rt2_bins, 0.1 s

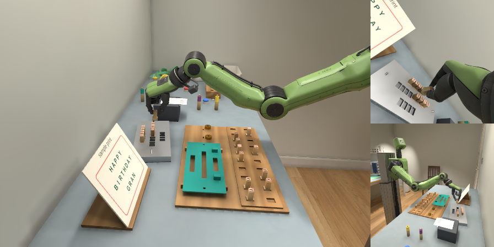R 731 -369 129, 10 -33 -94, 99 -6 12, 1, tips 15 34 125, 16 57 126, 7 45 63, -10 42 56. Base. Camera 753 486 482, -14 -90 -42, -99 14 3

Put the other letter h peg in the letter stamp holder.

0 128 127 128 128 128 128 255 128 128 128 128 128 128 128 128 128 128 128 128 131 128 130
